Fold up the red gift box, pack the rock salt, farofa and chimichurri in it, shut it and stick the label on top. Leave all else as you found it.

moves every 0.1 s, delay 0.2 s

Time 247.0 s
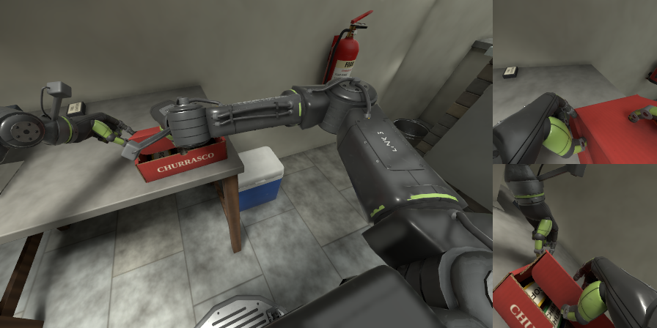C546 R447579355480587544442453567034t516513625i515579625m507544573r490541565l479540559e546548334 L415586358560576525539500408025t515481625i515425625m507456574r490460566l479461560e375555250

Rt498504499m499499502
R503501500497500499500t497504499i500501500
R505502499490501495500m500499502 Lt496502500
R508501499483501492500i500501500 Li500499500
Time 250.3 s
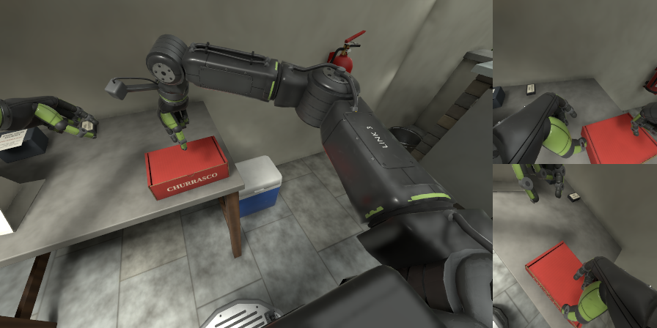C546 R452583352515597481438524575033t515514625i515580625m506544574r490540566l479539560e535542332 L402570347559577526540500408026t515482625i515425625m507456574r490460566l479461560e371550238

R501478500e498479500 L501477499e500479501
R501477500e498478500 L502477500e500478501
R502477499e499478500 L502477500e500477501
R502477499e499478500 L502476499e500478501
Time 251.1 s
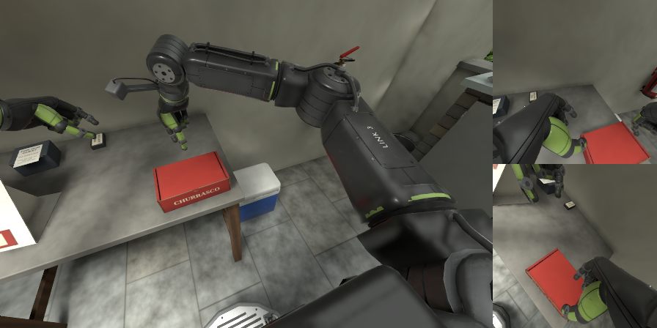C546 R452583352515597481438524575033t515514625i515580625m506544574r490540566l479539560e536544332 L402570347559577526540500408026t515482625i515425625m507456574r490460566l479461560e371551238

R502491499e499490500 L502490499e500490501
hold
hold
hold
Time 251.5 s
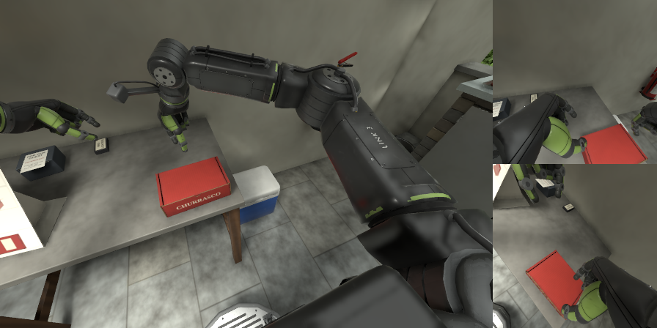C546 R452585352515597481438524575033t515514625i515580625m506544574r490540566l479539560e536543332 L402571347559577526540500408026t515482625i515425625m507456574r490460566l479461560e371550238

hold
hold
R521509516509503506500i500499500
R540520531518506512500t500504500i500494500m500500499r500500499l500500499
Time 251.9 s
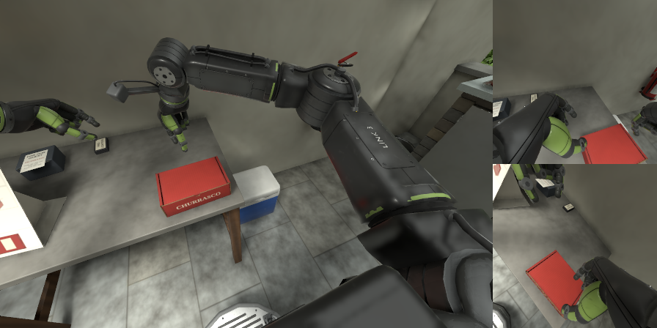C546 R452584351515597481438524575033t515514625i515580625m506544574r490540566l479539560e536542332 L402571347559577526540500408026t515482625i515425625m507456574r490460566l479461560e371550238

R551525537521507515500t500502500i500497500m499500500r499500500l501500500
R549525535521506515500t500504500i500496500
R547525535521506514500t500502500i500499500m500500501r500500501
R546526534522507513500t500504499i500495499m501500500r500500499e552529485
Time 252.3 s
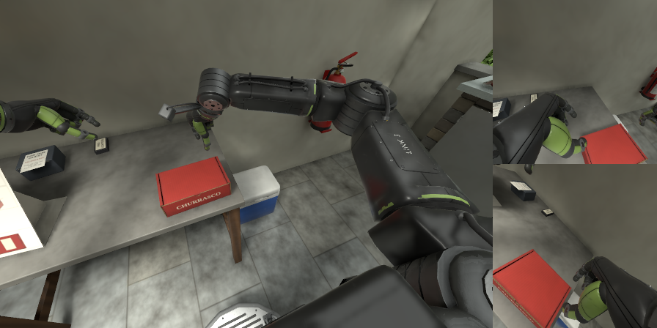C546 R469595367495599509444490582029t515516625i515576625m506544574r490540566l479539559e562552333 L402571347559577525540500408026t515482625i515425625m507456574r490460566l479461560e370550238

R546526535523507513500t500500499i500499500r501500500e548530481
R545526535523506513500t500505499i500495499m500500499r500500499l500500499
R544526534522506512500t500499500i500501500m499500500r500500501l499500500
R543525533521506511500t500504500i500496500r500500499l500500499
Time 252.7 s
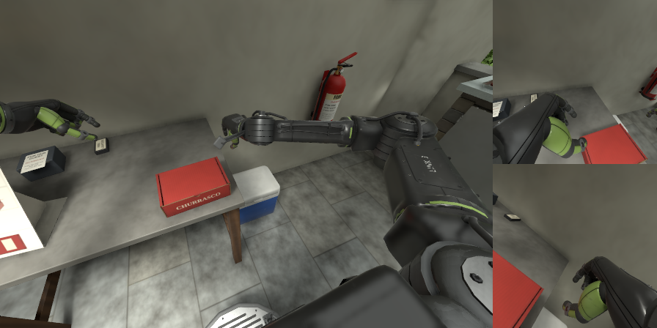C546 R488606384478588541458453578024t515519624i515573625m507544574r490540566l479539559e583566325 L402571347559577526540500408026t515482625i515425625m507456574r490460566l479461560e370550238

R541525532521506510500t500500501i500501501m500500501r500500501l500500501e514534481
R540524532521506509500t500505500i500495500m500500499r500500499l501500499e506534483
R530518524516504507500t500502500i500498500m501500500r500500501l501500500e501527488
R514509510508502504500t499500500i499500500m500500501
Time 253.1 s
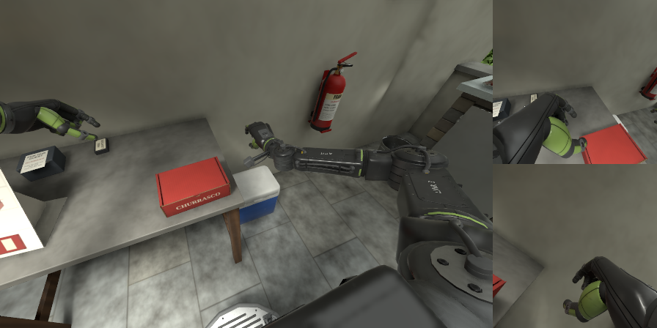C546 R505617399471568568473426562021t515522624i515572625m506543574r490540566l479539559e590581316 L402571347559577526540500408026t515482625i515425625m507456574r490460566l479461560e370550238

Rm500500501l500500501
Rt500498500i500502500
Rt500499500
hold
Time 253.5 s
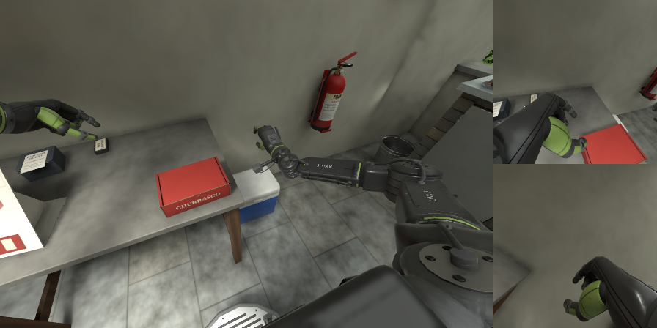C546 R509619402470562573477421557020t515522624i515572625m506543574r490540566l479539560e590584315 L402571347559577526540500408026t515482625i515425625m507456574r490460566l479461560e370550238

hold
R500498499
R499497498
hold
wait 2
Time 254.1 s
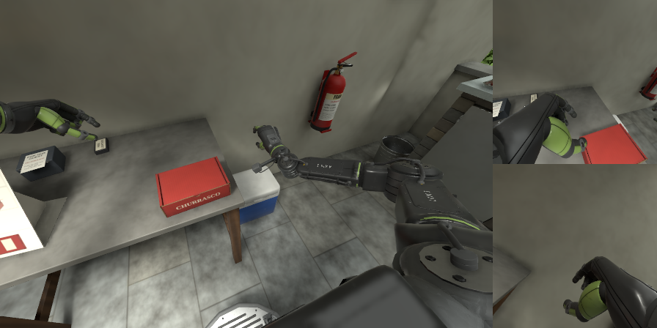C546 R508619402470562573477421557021t515522624i515572625m506543574r490540566l479539560e590584315 L402571347559577526540500408026t515482625i515425625m507456574r490460566l479461560e370550238

B501500502
B505501510
B511503520
B517504531
B523506541
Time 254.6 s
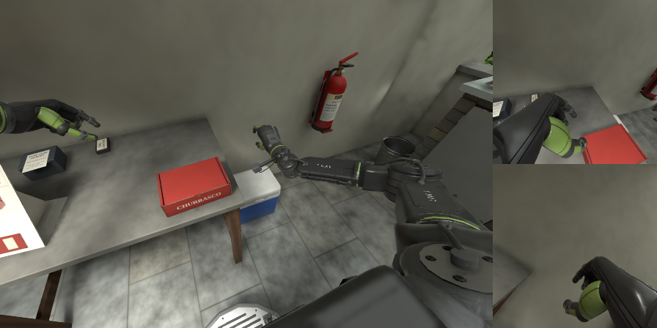C546 R508618402470562573477421557021t515522624i515572625m506543574r490540566l479539560e590584315 L402571347559577526540500408026t515482625i515425625m507456574r490460566l479461560e370550238

B527507550
B532509558
L499499498 B535510564
R500498498 B538511570
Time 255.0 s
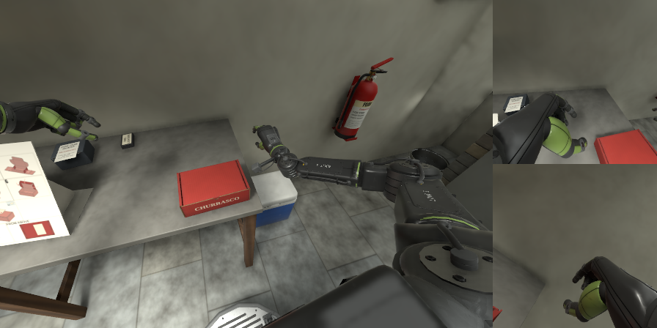C546 R508619402470562573477421557021t515522624i515572625m506543574r490540566l479539560e586584319 L402571347559577525540500408026t515482625i515425625m507456574r490460566l479461560e369550237

B540511575
B542512578
B543513579
B542513579
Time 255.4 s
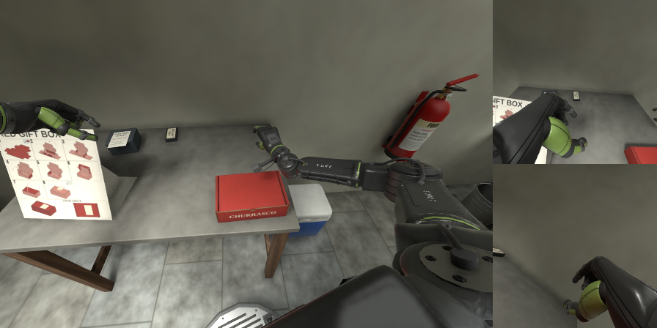C546 R508619402470562573477421557021t515522624i515572625m506543574r490540566l479539560e586584319 L402571347559577526540500408026t515482625i515425625m507456574r490460566l479461560e368550236

B541512578
R500498497501500500500 B540511575
B539511571
B535510564
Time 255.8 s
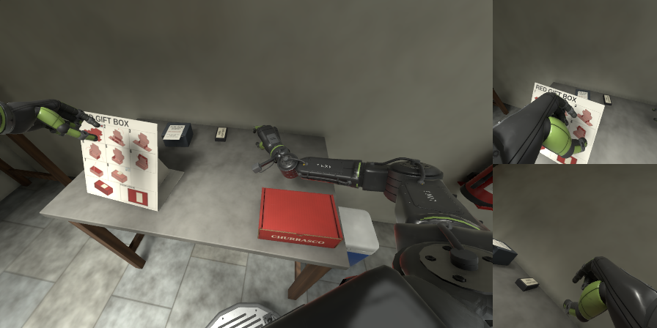C546 R509619402470562573477421557021t515522624i515572625m506543574r490540566l479539560e587584318 L402571346559577525540500408026t515482625i515425625m507456574r490460566l479461560e369550235

B531509558
B527507550
R501497498 B523506542
B517504532
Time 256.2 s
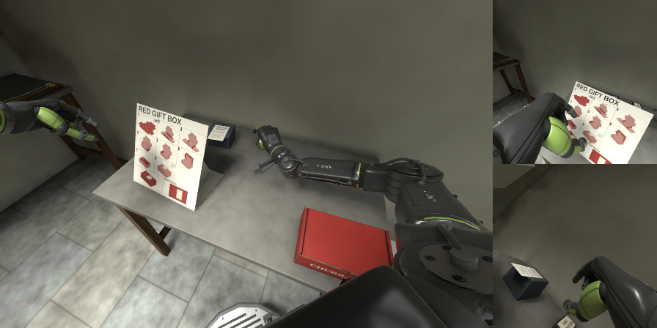C546 R509619402470562573477421557021t515522624i515572625m506543574r490540566l479539560e589584316 L402571346559577525540500408026t515482625i515425625m507456574r490460566l479461560e370550235

B512503521
B506501510
hold
hold
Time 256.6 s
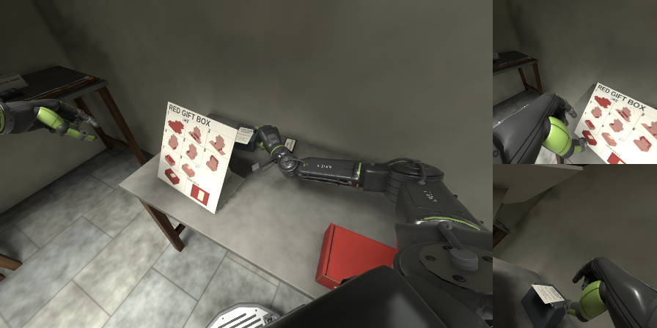C546 R509619402470561573477421557021t515522624i515572625m506543574r490540566l479539560e591584314 L402571346559577526540500408026t515482625i515425625m507456574r490460566l479461560e371550237

hold
hold
hold
hold
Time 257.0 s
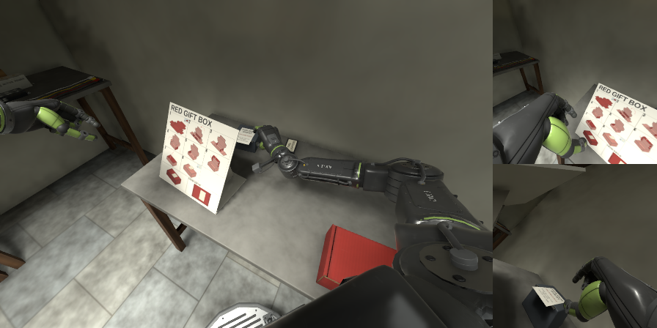C546 R509619402470561573477421557021t515522624i515572625m506543574r490540566l479539560e590584315 L402571347559577526540500408026t515482625i515425625m507456574r490460566l479461560e370550238

hold
hold
hold
R499503501501500500500t500501500i500499500
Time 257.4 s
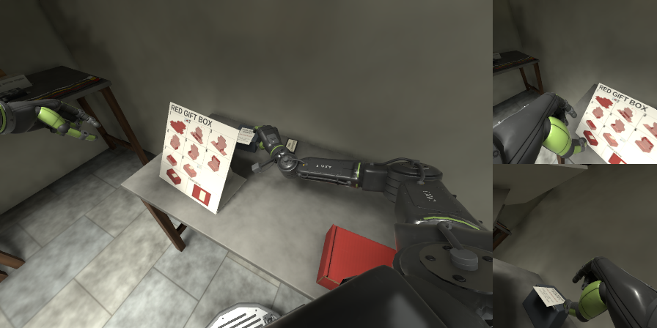C546 R509619402470561573477421557021t515522624i515572625m506543574r490540566l479539560e590584314 L402571347559577525540500408026t515482625i515425625m507456574r490460566l479461560e370550238

R491523510505501502500t500504500i500497500r500500499l500500499
R484543518509501504500t500502500i500498500l500501500
R482544519508501503500t500505499i500495499m500500499l500500499e453533505
R485531518506501502500t500502500i500497500m500501500l500500501e457520507
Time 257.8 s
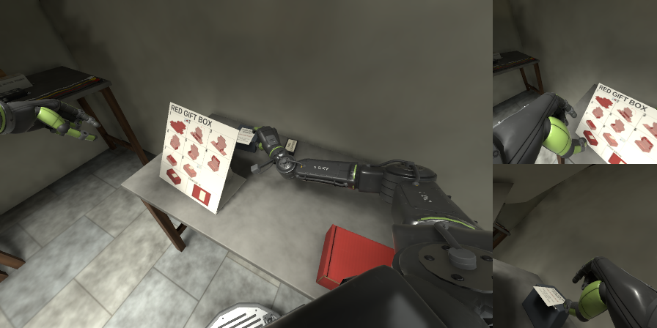C546 R507622405470559575478419554019t515523624i515571625m506543574r490540566l479539560e587588315 L402571347559577526540500408026t515482625i515425625m507456574r490460566l479461560e370550238

R489515516504500501500t500504499i500496499m500500499l501500500
R494506512t500502501i500498501m500500501r500500501
R498499507t500503500i500497500
R500499502t500503501i500497501
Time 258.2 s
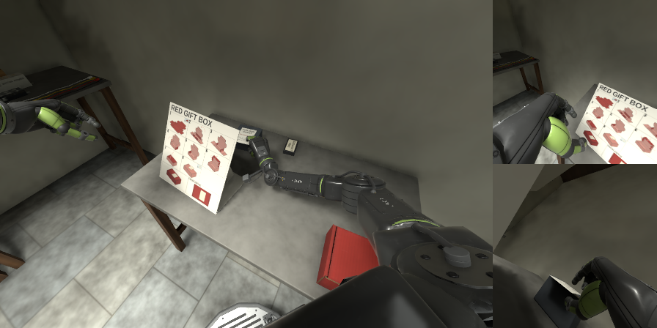C546 R500637414468550581481413546013t515527624i516566625m506544574r490540566l479539560e568598318 L402571347559577525540500408026t515482625i515425625m507456574r490460566l479461560e371550237

Rt500504500i500495500
Rt500504500i500495500
R500499499t500505500i500494500
Rt500504500i501495500
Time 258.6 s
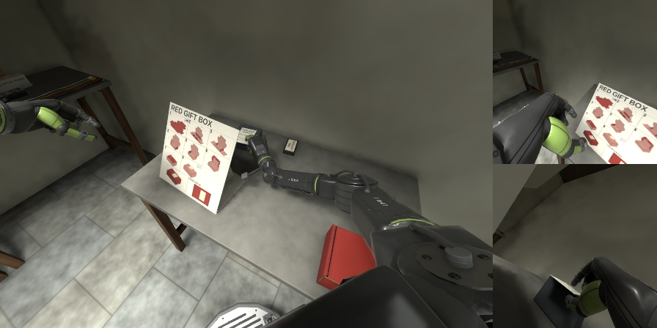C546 R500637416468550581481413546007t515531624i516562626m506543574r490540566l479539560e567598318 L402571347559577526540500408026t515482625i515425625m507456574r490460566l479461560e370550238

Rt500504500i501494500
Rt500505500i501494500
Ri500494500 L501499499
R501498499t499505500
